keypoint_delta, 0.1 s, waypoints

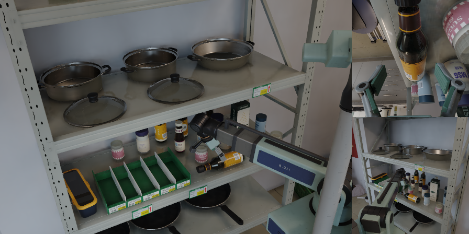R 158 985 1302, 40 90 17, -38 0 92, 87. Base. Camera 1075, -2 51 86, 100 5 0

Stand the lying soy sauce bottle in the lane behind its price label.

R509507505510496510500495506 B500500500
